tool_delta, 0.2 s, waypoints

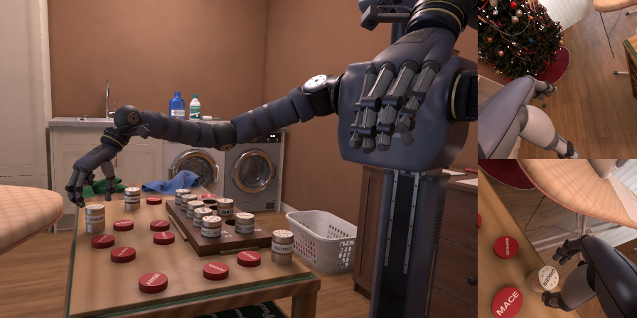R -347 245 826, 0 100 0, -66 0 -75, 54, tips 15 12 124, 23 81 126, 6 81 126, -10 40 66, -21 39 59. L 182 33 421, 0 100 0, 76 0 65, 96, tips 15 12 123, 21 -106 124, 4 -106 125, -13 -107 122, -28 -104 102. Base. Camera 334, 1 16 99, 100 -4 0

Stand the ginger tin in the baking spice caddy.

R501500510500500500492t500504500i500496500m500494500r500500500l500500500 L500500500 B500500500
